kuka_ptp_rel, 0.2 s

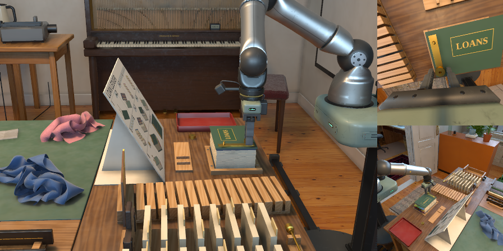R joints 11 57 68 106 -60 63 -93, 450 292 100, 0 0 -100, -11 -99 0, 32. Torso joints 525. Base. Camera 689 1434 575, -5 -93 -35, -100 6 1

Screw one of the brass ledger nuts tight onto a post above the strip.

PTP_REL {A1 -0.03, A2 0.05, A3 -0.06, A4 0.02, A5 -0.08, A6 -0.06, A7 -0.27}
GRIP(0.0)
